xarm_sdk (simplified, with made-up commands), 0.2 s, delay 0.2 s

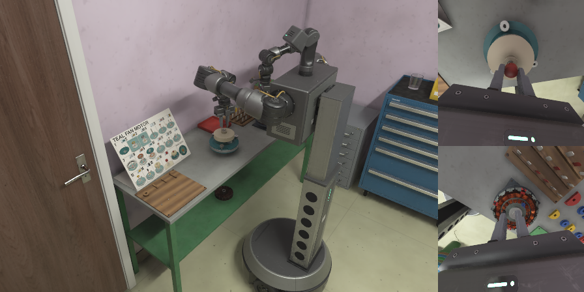R 448 -367 185, 0 1 -100, 73 -68 -1, 19. L 492 10 162, 0 0 -100, -47 -88 0, 27. Base. Camera -483 1387 1121, 49 -67 -55, -81 -59 0
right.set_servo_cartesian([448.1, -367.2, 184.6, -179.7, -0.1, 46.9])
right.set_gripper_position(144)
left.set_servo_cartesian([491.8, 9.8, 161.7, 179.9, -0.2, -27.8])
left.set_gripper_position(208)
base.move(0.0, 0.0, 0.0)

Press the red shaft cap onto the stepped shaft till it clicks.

right.set_servo_cartesian([447.8, -367.5, 184.7, -179.7, -0.1, 46.9])
left.set_servo_cartesian([491.8, 10.2, 154.1, 180.0, -0.3, -27.7])
left.set_gripper_position(132)
